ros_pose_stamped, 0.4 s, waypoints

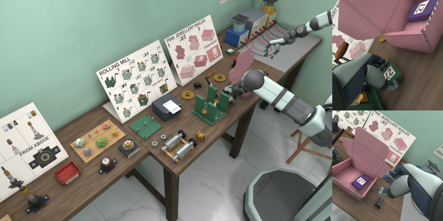R 515 -257 186, 1 35 -94, 100 0 1, 26, tips 13 20 105, 18 59 105, 4 59 105, -10 59 102. L 552 26 17, 0 0 -100, -94 34 0, 45, tips 13 -10 104, 18 -67 105, 3 -67 105, -11 -67 102. Base. Camera 81 990 996, 50 -48 -72, -71 -70 -2
right_pose: {position: {x: 0.5152, y: -0.2573, z: 0.1856}, orientation: {x: -0.697, y: -0.695, z: -0.127, w: 0.122}}
right_gripper: {position: 0.0261}
right_thumb: {thumb_x: 0.0130, thumb_y: 0.0199, thumb_z: 0.1047}
right_index: {index_x: 0.0179, index_y: 0.0586, index_z: 0.1050}
right_middle: {middle_x: 0.0036, middle_y: 0.0585, middle_z: 0.1054}
right_ring: {ring_x: -0.0104, ring_y: 0.0592, ring_z: 0.1022}
left_pose: {position: {x: 0.5524, y: 0.0263, z: 0.0171}, orientation: {x: 0.575, y: -0.818, z: 0.001, w: 0.001}}
left_gripper: {position: 0.0448}
left_thumb: {thumb_x: 0.0131, thumb_y: -0.0098, thumb_z: 0.1042}
left_index: {index_x: 0.0180, index_y: -0.0670, index_z: 0.1053}
left_middle: {middle_x: 0.0033, middle_y: -0.0673, middle_z: 0.1051}
left_ring: {ring_x: -0.0106, ring_y: -0.0673, ring_z: 0.1024}
base: {forward: 0.0000, left: 0.0000, turn_left: 0.000}

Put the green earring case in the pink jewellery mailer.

right_pose: {position: {x: 0.5152, y: -0.2573, z: 0.1857}, orientation: {x: -0.696, y: -0.696, z: -0.127, w: 0.121}}
right_gripper: {position: 0.0263}
right_thumb: {thumb_x: 0.0131, thumb_y: 0.0195, thumb_z: 0.1048}
right_index: {index_x: 0.0178, index_y: 0.0587, index_z: 0.1050}
right_middle: {middle_x: 0.0031, middle_y: 0.0582, middle_z: 0.1049}
right_ring: {ring_x: -0.0104, ring_y: 0.0591, ring_z: 0.1022}
left_pose: {position: {x: 0.5520, y: 0.0254, z: 0.1464}, orientation: {x: 0.707, y: -0.707, z: 0.002, w: 0.002}}
left_gripper: {position: 0.0298}
left_thumb: {thumb_x: 0.0141, thumb_y: -0.0309, thumb_z: 0.1005}
left_index: {index_x: 0.0177, index_y: -0.0548, index_z: 0.1033}
left_middle: {middle_x: 0.0034, middle_y: -0.0613, middle_z: 0.1041}
left_ring: {ring_x: -0.0105, ring_y: -0.0649, ring_z: 0.1023}
base: {forward: 0.0002, left: -0.0001, turn_left: 0.000}
